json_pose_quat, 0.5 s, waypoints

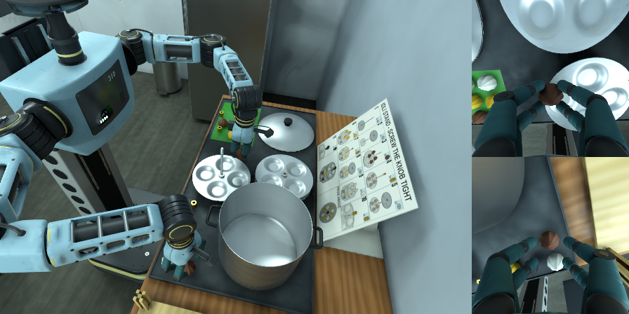R 472 -307 865, -1 0 -100, -26 -97 0, 38, tips 19 -27 131, 19 27 131, -19 27 131, -19 -28 131. L 515 74 898, -1 1 -100, 0 -100 -1, 17, tips 19 17 130, 19 -16 130, -19 -16 130, -19 17 130. Base. Camera 631 -538 1556, -14 66 -74, 96 27 5
{"right": {"position": [0.472, -0.307, 0.865], "rotation": [0.000, 0.991, -0.130, -0.003], "gripper": 0.038, "thumb": [0.019, -0.027, 0.131], "index": [0.019, 0.027, 0.131], "middle": [-0.019, 0.027, 0.131], "ring": [-0.019, -0.028, 0.131]}, "left": {"position": [0.515, 0.074, 0.898], "rotation": [0.005, -1.000, 0.000, 0.006], "gripper": 0.017, "thumb": [0.019, 0.017, 0.130], "index": [0.019, -0.016, 0.130], "middle": [-0.019, -0.016, 0.130], "ring": [-0.019, 0.017, 0.130]}, "base": [0.000, 0.000, 0.000]}

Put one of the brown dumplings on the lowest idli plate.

{"right": {"rotation": [0.001, 0.991, -0.130, 0.000], "thumb": [0.019, -0.028, 0.131], "index": [0.019, 0.028, 0.131]}, "left": {"position": [0.528, -0.005, 0.869], "rotation": [0.001, -1.000, 0.000, 0.001], "gripper": 0.003, "thumb": [0.019, 0.015, 0.130], "index": [0.019, -0.011, 0.128], "middle": [-0.019, -0.012, 0.129], "ring": [-0.019, 0.013, 0.129]}}
